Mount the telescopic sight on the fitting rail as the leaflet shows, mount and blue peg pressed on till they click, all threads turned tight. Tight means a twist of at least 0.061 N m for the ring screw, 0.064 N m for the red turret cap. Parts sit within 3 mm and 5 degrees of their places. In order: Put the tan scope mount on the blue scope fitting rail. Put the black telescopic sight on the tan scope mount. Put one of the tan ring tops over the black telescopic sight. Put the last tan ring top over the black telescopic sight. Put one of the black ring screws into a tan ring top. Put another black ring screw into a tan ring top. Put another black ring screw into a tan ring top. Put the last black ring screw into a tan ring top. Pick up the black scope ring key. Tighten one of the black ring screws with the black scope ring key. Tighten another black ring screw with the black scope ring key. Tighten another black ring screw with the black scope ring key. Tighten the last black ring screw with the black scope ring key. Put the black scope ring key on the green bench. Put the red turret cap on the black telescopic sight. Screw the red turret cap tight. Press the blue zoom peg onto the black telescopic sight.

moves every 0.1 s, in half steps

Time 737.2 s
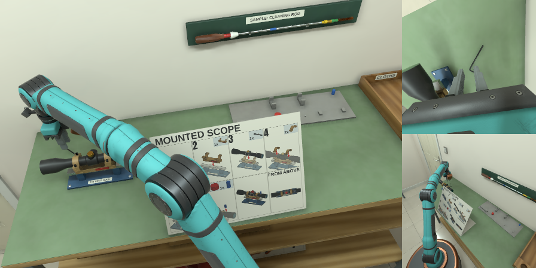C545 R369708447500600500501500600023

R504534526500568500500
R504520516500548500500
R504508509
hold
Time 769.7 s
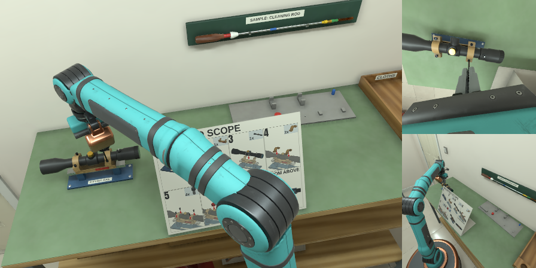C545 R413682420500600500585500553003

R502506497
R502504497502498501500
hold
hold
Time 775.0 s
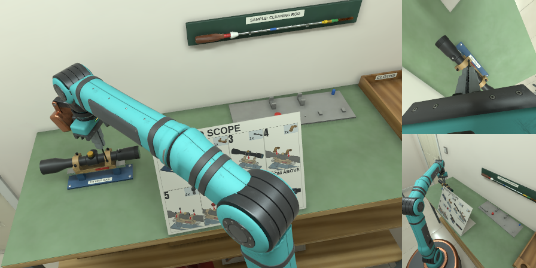C545 R413681420500600500471500404003

R502498499500350500500
R502498498500350500500
R502496498500350500500
R503496499500350500500
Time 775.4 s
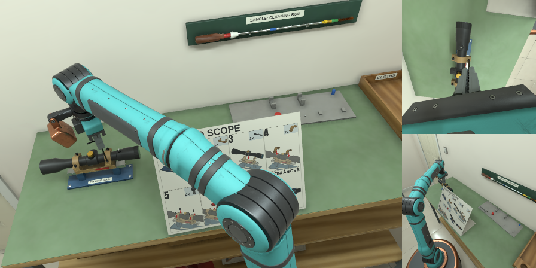C545 R413681420500600500558500419003

R503496499500350500500
R504496498500350500500
R503498498500350500500
R504498498500352500500
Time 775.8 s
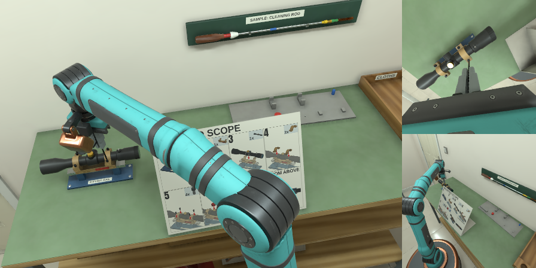C545 R413681420500600500597500477003

R501498498500360500500
R502496498500374500500
R502500498500410500500
R503504499500448500500
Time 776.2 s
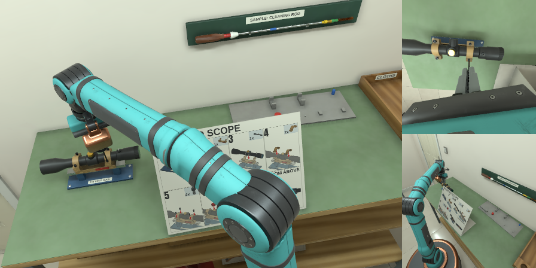C545 R413682420500600500587500549003

R503508499
R501510498
R501506498500496500500
hold
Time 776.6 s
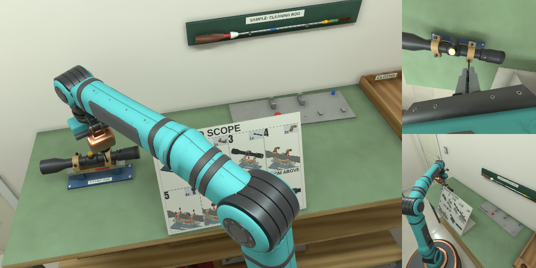C545 R413683420500600500584500554003

hold
hold
hold
R504498498502534501500
R504498498502570501500
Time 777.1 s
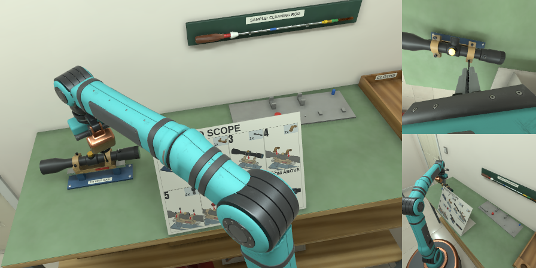C545 R413684420500600500585500552003

R504498498500606500500
R503498499500628500500
R502498499500640500500
R502498498500646500500
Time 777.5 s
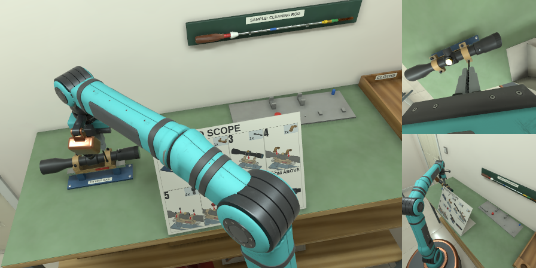C545 R413684420500600500600500501003

R502498498500648500500
R501498498500650500500
R504498498500650500500
R503498497500650500500
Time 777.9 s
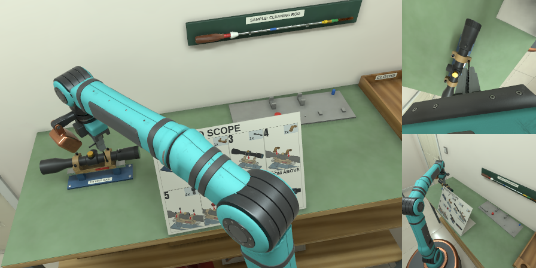C545 R413684420500600500570500428003

R504498498500650500500
R503498499500650500500
R502498499501650498500
R502498498500650498500
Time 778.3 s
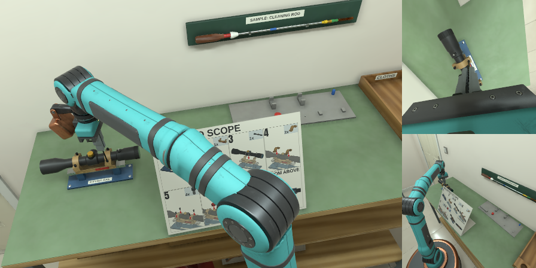C545 R413684420500600500485500401003

R504498497500650500500
R504498499500650500500
R503498498500650500500
R503498497499650499500
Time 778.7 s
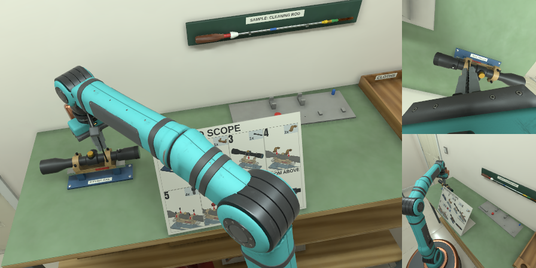C545 R413684420500600500424500435003

R504498498498650499500
R503498497500650500500
R502498498500650500500
R502498498500650498500
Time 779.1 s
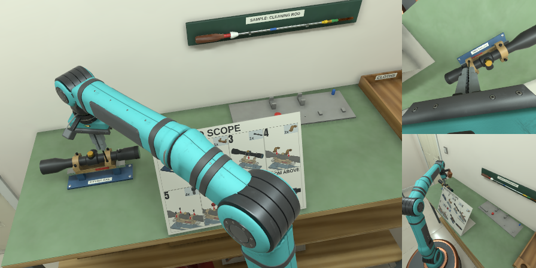C545 R413684420499600500402499522003

R502498498500648498500
R504498498499648498500
R503498498500648500500
R504498498500640500500
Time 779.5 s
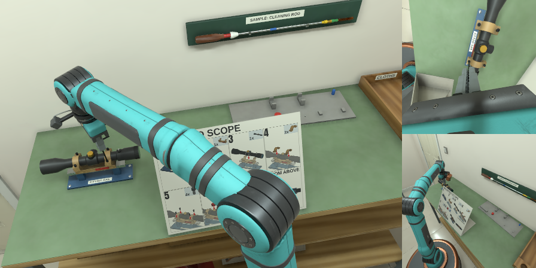C545 R413684420500600500449500586003

R504496498500624500500
R503490499500588500500
R502482498500546500500
R504480498500490500500
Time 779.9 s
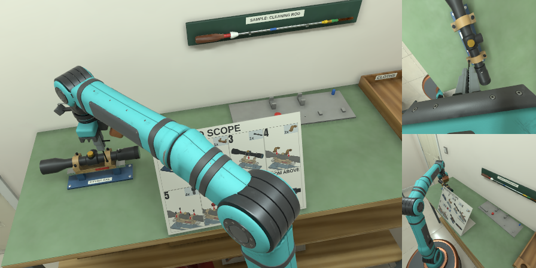C545 R413683420500600500501500600003

R502486498500442500500
R502492498500400500500
R502496498500376500500
R502496499500360500500
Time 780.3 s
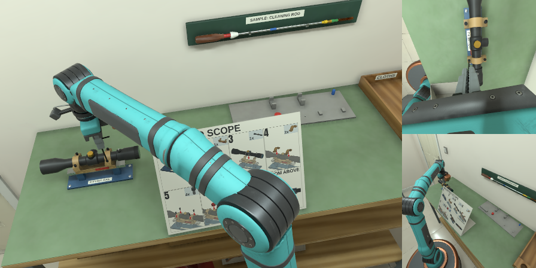C545 R413682420500600500460500592003

R503498499500354500500
R501498498500352500500
R501498499500352500500
R501496497501352502500
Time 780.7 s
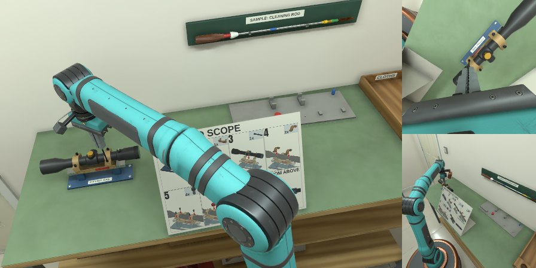C545 R413682420500600500407500536003

R503496497501350502500
R504496497500350502500
R502496498500350500500
R502496499500350500500
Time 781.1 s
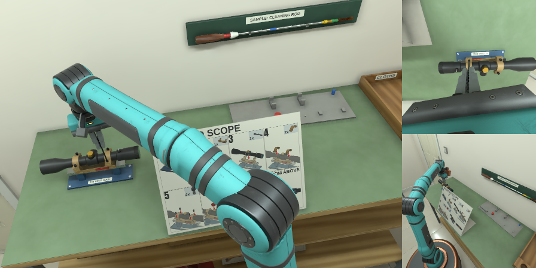C545 R413682420500600500410500456003

R501498498500350500500
R502498497500350500500
R503498497500352500500
R504496498500352500500
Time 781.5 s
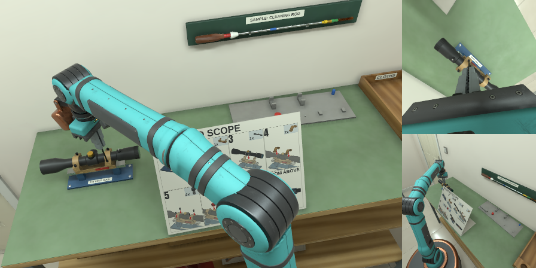C545 R413682420500600500471500404003

R504496499498350501500
R502496498498350500500
R502496498498350500500
R503498499500350500500
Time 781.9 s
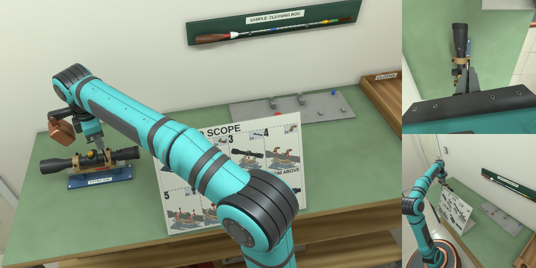C545 R413682420500600500550500413003

R503498499500350500500
R504498498500350500500
R503496498500350500500
R502496499500352500500
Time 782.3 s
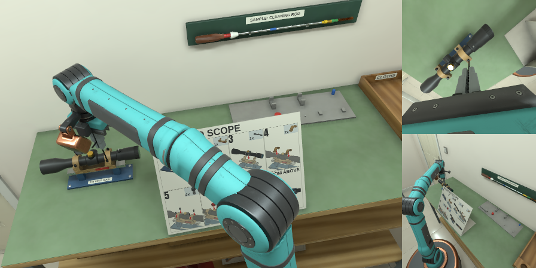C545 R413682420500600500597500477003

R502496500500360500500
R502498498500374500500
R502500498500408500500
R503504499
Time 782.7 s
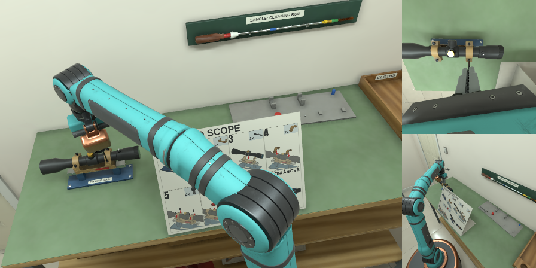C545 R413682420500600500589500545003

R503508499
R501510498500492500500
hold
hold
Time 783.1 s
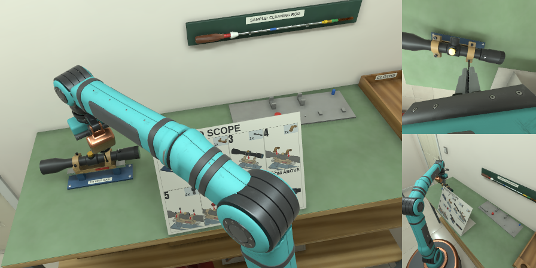C545 R413683420500600500584500554003

R504502498
hold
R504498498
hold
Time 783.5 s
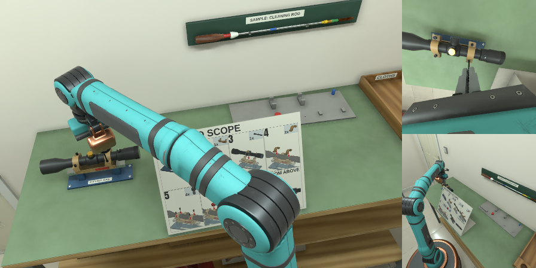C545 R413684420500600500584500554003

R503498499500502500507
R503498499500526500500
R501498498500558500500
R501498498500594500500
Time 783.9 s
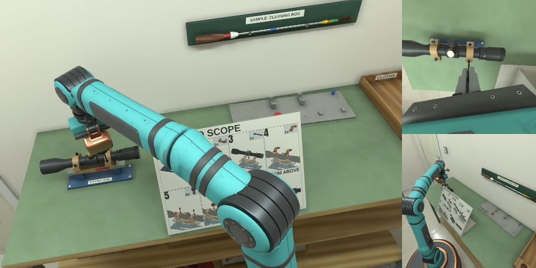C545 R413684420500600500590500545004

R501498498500622500500
R503498499500638500500
R502498498500646500500
R504498498500650500500
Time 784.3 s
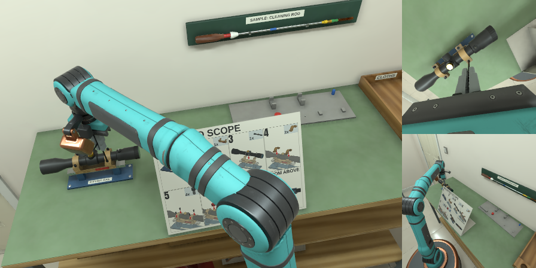C545 R413684420500600500594500467004

R503498497500650500500
R504498498500650500500
R503498498500650500500
R503498497501650498500
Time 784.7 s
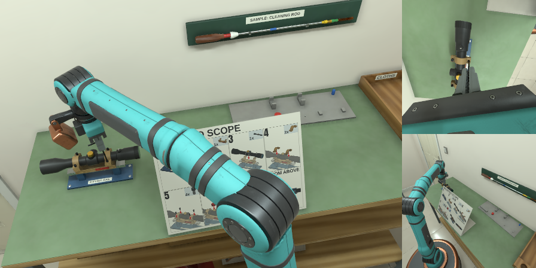C545 R413684420500600500540500408004

R503498499501650498500
R503498499501650498500
R502498498500650500500
R502498498500650500500
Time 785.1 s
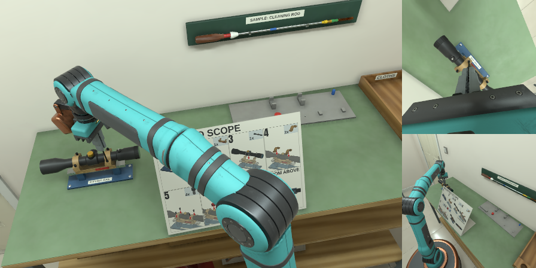C545 R413684420500600499460500408004

R503498497502650499500
R503498498500652500500
R503498497500652500500
R503498500500650500500
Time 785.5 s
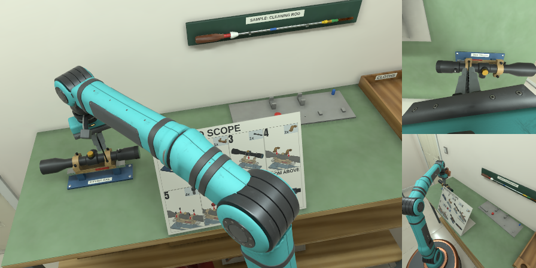C545 R413684420500600500405499467004

R503498499501650498500
R502498499500650498500
R502498498500650500500
R504496497500640500500
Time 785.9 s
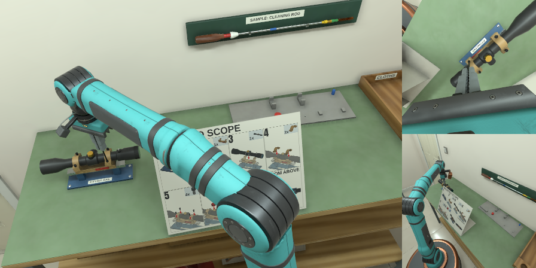C545 R413684420500600500411500547004

R504496499500626500500
R503496498500606500500
R503496497500592497500
R504496498501582498500
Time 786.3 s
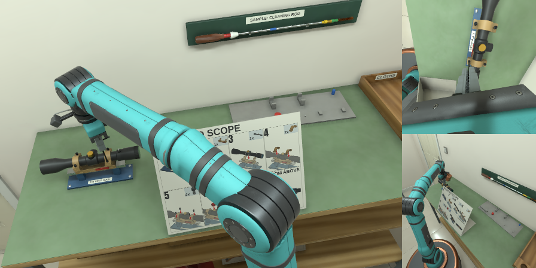C545 R413684420500600500447500585004

R503496499500578500500
R503496499500578500500
R503496499500576500500
R502496499500558500500
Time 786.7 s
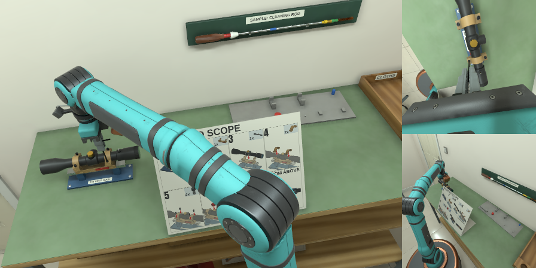C545 R413684420500600500492500600004

R502496498500536500500
hold
hold
hold
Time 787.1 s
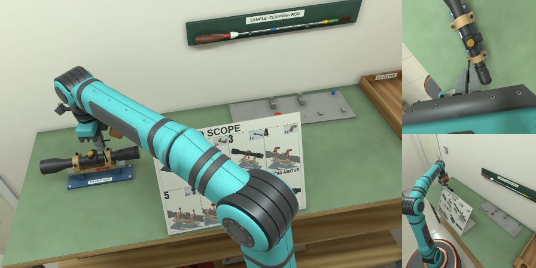C545 R413684420500600499502501600004

hold
R502496498502476502505
R502494498502456502500
R502486498502456502500
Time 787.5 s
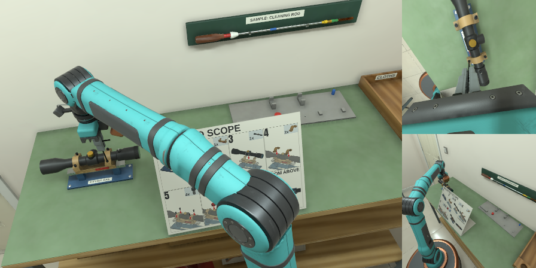C545 R413684420500600500489500599004

R502480498502472500505
R502476498
R502480498500494500500
R502478498500494500500
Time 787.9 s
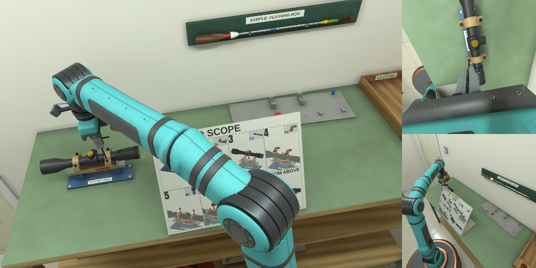C545 R413681420500600500480500598003

R502474498500488500500
R502470500500470500500
R501470504500450500500
R500474506500422500500
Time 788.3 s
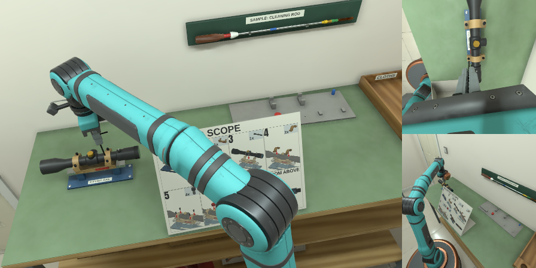C545 R413677420500600500463500593003

R501480509500398500500
R502488510500378500500
R501494510500364500500
R500498511500358500500
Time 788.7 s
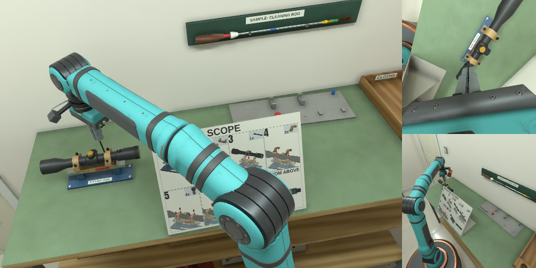C545 R413675422500600500414500551003

R501498512500356500500
R501498511501354502500
R501498512500354502500
R500500512500354502500
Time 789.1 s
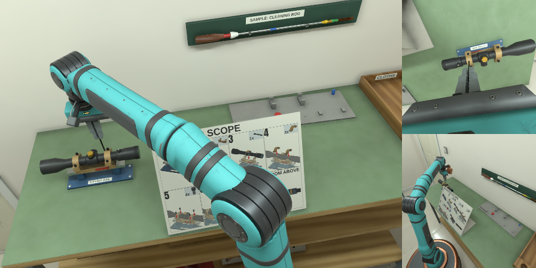C545 R412675424500600500403500474003

R500500512500354500500
R499500513500354500500
R500498512500354500500
R500498511500354500500
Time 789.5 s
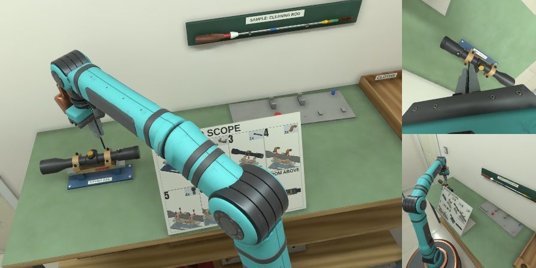C545 R412676426500600500451500413003

R501498512500354500500
R500498511500354500500
R501498512500354500500
R500498512500354500500
